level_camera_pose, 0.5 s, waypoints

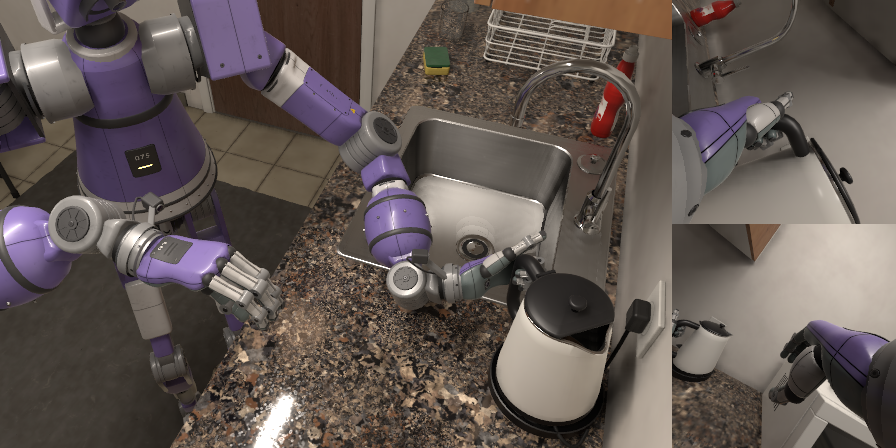R -101 582 401, 62 73 -28, 67 -68 -29, 52, tips 15 13 124, 21 80 126, 4 80 126, -12 80 122. L 319 721 535, 68 -28 -68, -70 2 -71, 0, tips 63 -96 79, 22 -43 73, 5 -43 67, -12 -49 72. Camera 1805, -1 73 68, 100 1 0
R475645350562573472567432471052t500500500i500500500m500500500r500500500 L580680384568472432430502429000t500500500i500500500m500500500r500500500

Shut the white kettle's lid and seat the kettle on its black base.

L580681383568471432430502429000t501500500i500499499m500498499r500500499
